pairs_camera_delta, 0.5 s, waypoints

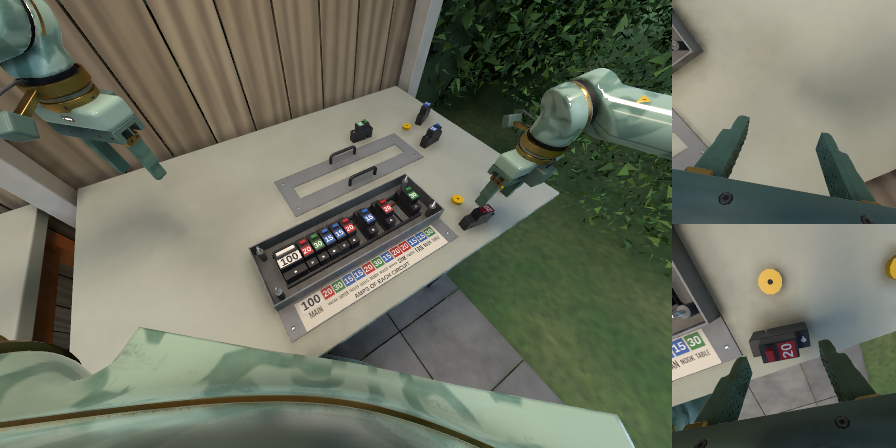R 363 -65 512, 0 54 84, 92 -32 21, 66. L -353 -100 400, 0 56 83, -97 -19 12, 66. Base. Head 9 56. Camera 489, 0 -55 -83

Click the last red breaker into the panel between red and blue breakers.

R: position x=-4 y=+36 z=+37 rotation rx=-0.1 ry=+0.8 rz=+1.1 | L: position x=+0 y=+0 z=+1 | base forward=+0 left=+0 turn_left=+0.0 | head pan=-0.2 tilt=+0.0
